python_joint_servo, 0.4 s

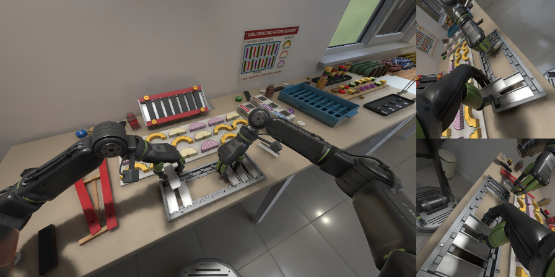R joints 65 33 -66 90 103 -84 -62, 426 -81 31, -4 -2 -100, -43 90 0, 27, tips 15 25 124, 24 68 125, 6 67 125, -10 42 56, -22 42 51. L joints 48 50 -44 128 73 -76 3, 385 122 80, 0 0 -100, -49 87 0, 27, tips 15 -25 124, 23 -66 125, 6 -67 125, -10 -43 56, -22 -42 51. Torso joints 421. Base. Head 0 44. Camera 106 1 513, 72 0 -70, 0 -100 0
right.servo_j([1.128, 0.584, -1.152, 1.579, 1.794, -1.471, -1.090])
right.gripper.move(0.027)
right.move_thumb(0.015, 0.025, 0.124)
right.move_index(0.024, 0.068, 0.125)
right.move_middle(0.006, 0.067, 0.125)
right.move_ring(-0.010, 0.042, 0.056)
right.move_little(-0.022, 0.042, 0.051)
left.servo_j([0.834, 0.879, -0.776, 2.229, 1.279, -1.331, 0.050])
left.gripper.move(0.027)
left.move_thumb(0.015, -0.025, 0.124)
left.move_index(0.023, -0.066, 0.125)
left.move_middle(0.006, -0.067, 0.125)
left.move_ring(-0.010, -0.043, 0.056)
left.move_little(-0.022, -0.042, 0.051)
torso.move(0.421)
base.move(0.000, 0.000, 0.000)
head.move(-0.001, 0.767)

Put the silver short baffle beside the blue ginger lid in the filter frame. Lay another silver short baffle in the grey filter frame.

right.servo_j([1.099, 0.612, -1.141, 1.629, 1.759, -1.416, -1.113])
right.gripper.move(0.012)
right.move_thumb(0.015, 0.038, 0.121)
right.move_index(0.023, 0.062, 0.124)
right.move_middle(0.006, 0.061, 0.123)
right.move_ring(-0.011, 0.043, 0.055)
left.servo_j([0.834, 0.879, -0.775, 2.229, 1.279, -1.331, 0.051])
left.gripper.move(0.012)
left.move_thumb(0.016, -0.038, 0.121)
left.move_index(0.022, -0.059, 0.123)
left.move_middle(0.006, -0.060, 0.123)
left.move_little(-0.021, -0.042, 0.051)
